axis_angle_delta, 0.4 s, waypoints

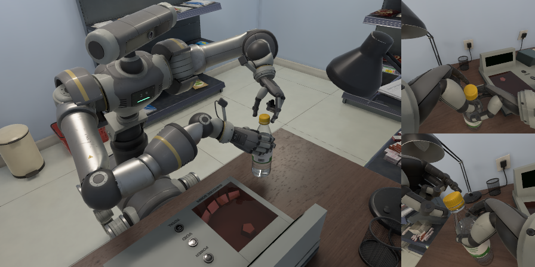R 598 195 143, 1 88 -47, 100 -2 0, 47, tips 13 11 104, 18 67 105, 4 73 106, -10 73 102, -23 66 91. L 594 193 215, 9 -56 -82, -99 -9 -5, 29, tips 13 -10 104, 12 -68 105, 5 -36 62, -8 -34 55, -18 -33 50. Camera 1021 -383 661, -64 51 -58, 65 76 -6

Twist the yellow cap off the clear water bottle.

right position: 0.1 -0.1 -0.5; rotation: -0.11 0.00 -0.99 0.3; gripper: 3.2; thumb: -0.3 4.7 -2.0; index: -0.1 -2.6 -0.7; middle: 0.1 -1.9 -0.4; ring: 0.1 -0.8 -0.1; little: 0.1 -0.3 0.0
left position: 0.0 -0.2 0.1; rotation: 0.95 0.06 -0.30 15.7; gripper: 3.0; thumb: 0.0 0.0 0.0; index: 0.0 0.0 0.0; middle: 0.0 0.0 -0.1; ring: 0.0 0.0 0.0; little: 0.0 0.0 -0.2
